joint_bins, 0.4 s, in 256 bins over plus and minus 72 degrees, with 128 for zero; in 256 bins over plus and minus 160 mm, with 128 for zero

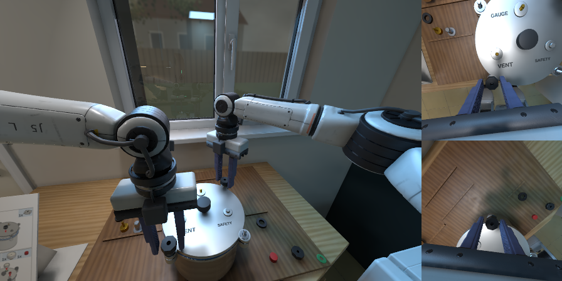R joints 107 15 -98 65 107 -94 -82, 548 -88 187, -1 0 -100, -75 -66 1, 42. L joints 125 25 -106 113 -61 79 87, 355 68 186, 0 0 -100, 10 -99 0, 42. Torso joints 359. Base. Camera 162 -8 512, 91 -7 -41, -8 -100 0

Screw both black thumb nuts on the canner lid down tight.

126 129 132 129 124 126 69 45 136 125 119 128 134 121 184 46 129 128 128 128
